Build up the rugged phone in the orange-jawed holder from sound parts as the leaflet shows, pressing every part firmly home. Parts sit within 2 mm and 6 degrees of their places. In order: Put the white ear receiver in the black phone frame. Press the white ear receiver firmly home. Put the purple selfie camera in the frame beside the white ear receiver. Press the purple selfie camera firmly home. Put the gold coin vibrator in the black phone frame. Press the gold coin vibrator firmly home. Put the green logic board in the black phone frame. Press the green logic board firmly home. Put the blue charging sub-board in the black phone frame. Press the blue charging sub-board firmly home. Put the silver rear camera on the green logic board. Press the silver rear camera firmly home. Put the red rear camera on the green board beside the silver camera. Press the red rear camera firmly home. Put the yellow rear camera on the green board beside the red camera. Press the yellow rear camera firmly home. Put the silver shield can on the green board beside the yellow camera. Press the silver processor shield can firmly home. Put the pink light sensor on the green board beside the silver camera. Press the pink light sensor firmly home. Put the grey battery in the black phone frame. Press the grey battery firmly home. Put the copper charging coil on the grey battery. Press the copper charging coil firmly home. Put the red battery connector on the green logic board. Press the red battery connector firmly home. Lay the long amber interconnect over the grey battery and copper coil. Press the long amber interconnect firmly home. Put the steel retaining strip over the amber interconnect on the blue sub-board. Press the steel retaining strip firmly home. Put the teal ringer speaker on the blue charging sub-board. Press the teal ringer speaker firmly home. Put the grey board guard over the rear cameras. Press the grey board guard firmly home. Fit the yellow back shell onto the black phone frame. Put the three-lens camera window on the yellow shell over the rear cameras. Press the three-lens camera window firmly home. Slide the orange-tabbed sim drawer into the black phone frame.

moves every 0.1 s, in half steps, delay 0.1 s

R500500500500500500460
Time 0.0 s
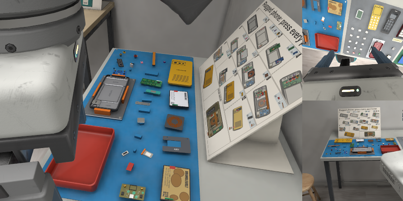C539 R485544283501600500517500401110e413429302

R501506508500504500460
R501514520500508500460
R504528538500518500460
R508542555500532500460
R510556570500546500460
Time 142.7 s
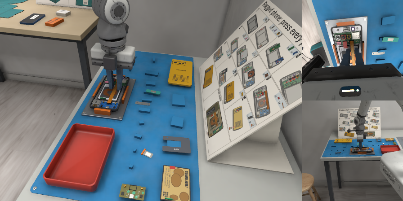C539 R480595384500600500599500486014e440456356

hold
hold
hold
R500498500500500500486
hold
hold
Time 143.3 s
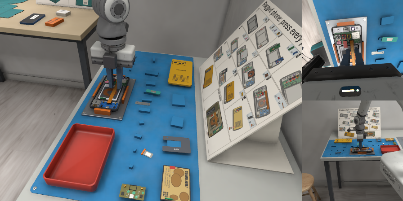C539 R480594384500600500599500486008e440456356

hold
hold
hold
R500500497
R498500493
R496500486
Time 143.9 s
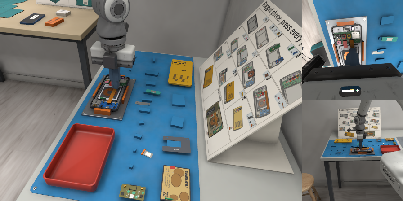C539 R480594384500600500599500486000e440456355

R496500480
R496500480
R498500485
R498500490
R500502494
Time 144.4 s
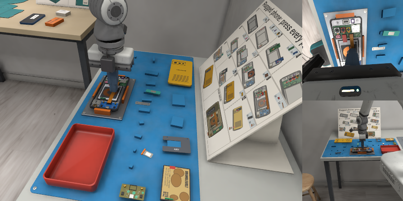C539 R479594380500600500599500486000e440455353

R500506497
R500508500
R500508500
R500510500
R500514500
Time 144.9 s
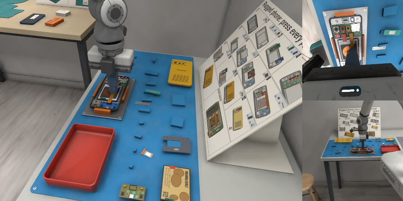C539 R479595379500600500599500486000e441455353

R500518500
hold
hold
R500508500
R500498500
R506486500
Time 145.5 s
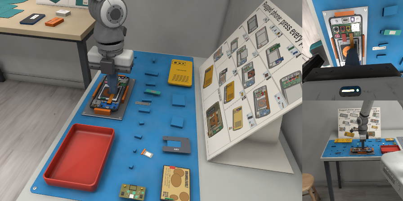C539 R479595379500600500599500486000e441455353

R514478496500500500540
R537482488500500500540
R564490482500500500540
R579498476500500500540
R579502476500500500540
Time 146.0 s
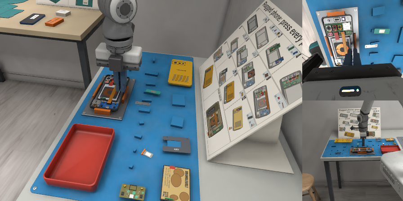C539 R491591376500600500599500486018e445456349

R562514480500500500535
R540526487
R521528494
R507522498
R498512499
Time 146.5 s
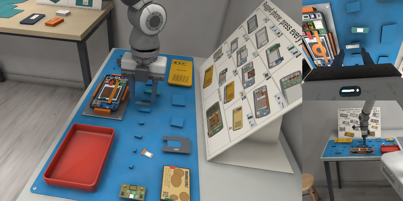C539 R501596372499600500599501486053e452463348

R499504502
hold
hold
R500504500
R497510500
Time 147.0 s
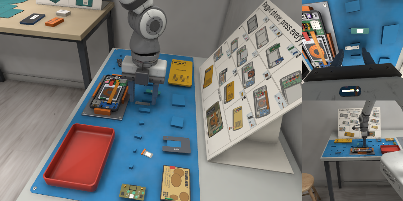C539 R501598373500600500599500486053e452464348

R497514500
R499516502
R500512500
R500506500
hold
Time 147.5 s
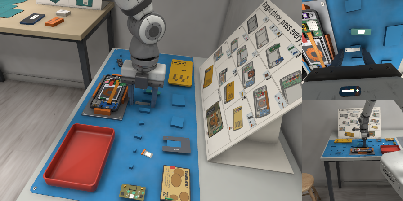C539 R501601373500600500599500486053e453466349

hold
R503502500500502500500
R507502498
R511502496
R514502496
R514502496
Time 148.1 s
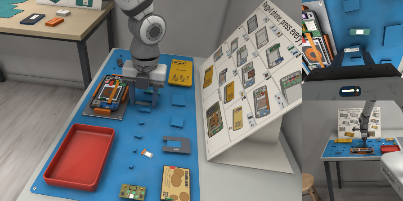C539 R502601373500600500599500486052e454466348

R511502496
R511502496
R513502498
R514502496
R514502496
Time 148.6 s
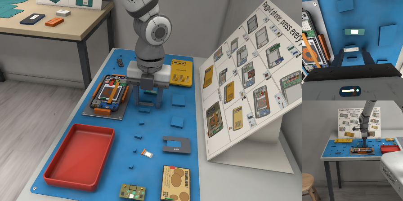C539 R505601372500600500599500486052e455468348

R511502496
R511502496
R513502498
R514502496
R514502496
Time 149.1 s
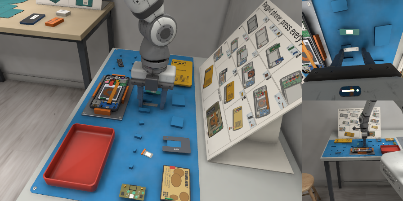C539 R508601371500600500599500485052e456469347

R511502496
R511502496
R513502498
R513502498
R511502496
